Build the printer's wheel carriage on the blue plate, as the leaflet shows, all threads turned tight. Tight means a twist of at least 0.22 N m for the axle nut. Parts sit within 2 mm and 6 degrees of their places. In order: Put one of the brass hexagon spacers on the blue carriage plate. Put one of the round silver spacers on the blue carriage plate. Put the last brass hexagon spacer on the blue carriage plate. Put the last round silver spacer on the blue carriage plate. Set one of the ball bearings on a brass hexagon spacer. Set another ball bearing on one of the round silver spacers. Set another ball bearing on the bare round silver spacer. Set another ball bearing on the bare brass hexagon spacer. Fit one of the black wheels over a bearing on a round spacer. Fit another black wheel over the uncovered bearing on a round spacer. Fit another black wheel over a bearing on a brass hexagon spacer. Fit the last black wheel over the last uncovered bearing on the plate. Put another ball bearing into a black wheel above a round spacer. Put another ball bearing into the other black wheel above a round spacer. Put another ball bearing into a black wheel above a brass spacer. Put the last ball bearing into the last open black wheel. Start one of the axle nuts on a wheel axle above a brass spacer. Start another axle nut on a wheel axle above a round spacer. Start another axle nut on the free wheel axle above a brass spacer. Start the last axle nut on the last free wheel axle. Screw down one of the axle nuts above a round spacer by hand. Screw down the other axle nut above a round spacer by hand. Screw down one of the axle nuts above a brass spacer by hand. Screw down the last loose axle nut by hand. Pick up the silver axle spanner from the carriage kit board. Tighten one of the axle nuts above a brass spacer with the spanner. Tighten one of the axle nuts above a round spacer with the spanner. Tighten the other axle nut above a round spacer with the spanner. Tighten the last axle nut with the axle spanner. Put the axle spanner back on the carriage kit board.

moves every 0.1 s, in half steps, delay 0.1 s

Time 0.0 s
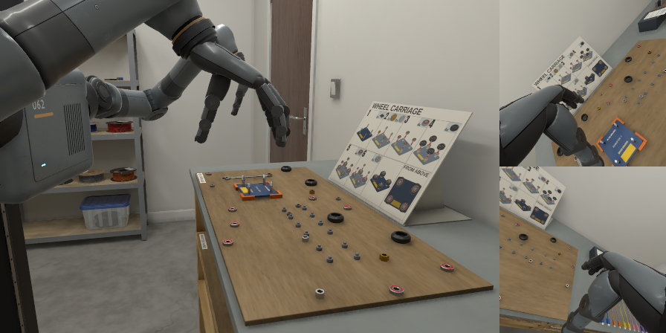C513 R496522386499600500600501494096t517487622i529606624m506607625r482607621e427511320 L504523512500600500400500507096t517513622i529394623m506393625r482393621e418522561

hold
B504500506
B516500520
B530501539
R511504503 L509506505 B542502555
R516506508 B547503562
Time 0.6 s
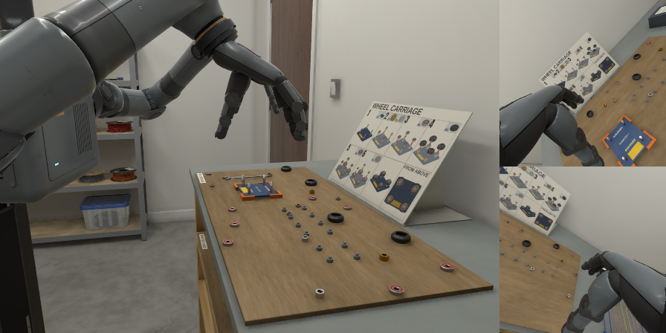C513 R511522397500600500600500504096t517487622i529606624m506607625r482607621e449511326 L507522524501600501400501497096t517513622i529394624m506393625r482393621e417522565

B547503559
R497498503 L497498503 B540502549
B527501532
B512500514
R490496490 L493494492
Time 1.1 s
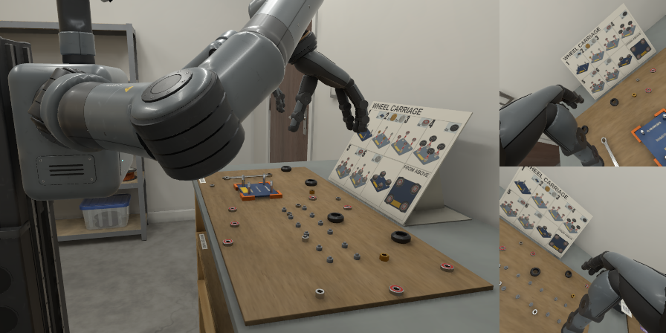C513 R536523422499600499598501519096t517487622i529606623m506607625r482607621e485511340 L511523546500600500402500481096t517513622i529394623m506393625r482393621e414522571

R491496492
hold
hold
hold
hold
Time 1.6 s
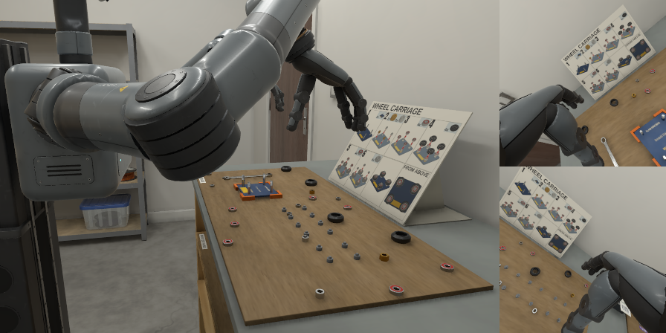C513 R535522421499600499598501519096t517487622i529606623m506607625r482607621e483511339 L511523545500600500402500482096t517513622i529394623m506393625r482393621e415522571

L497498498
hold
hold
E500501
E496510
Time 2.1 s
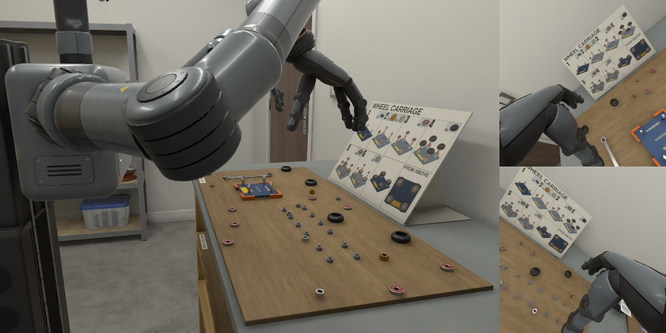C513 R534522421499600499598501519096t517487622i529606623m506607625r482607621e483511339 L510523545500600500402500481096t517513622i529394623m506393625r482393621e415522571

E491522
E489528
hold
hold
hold
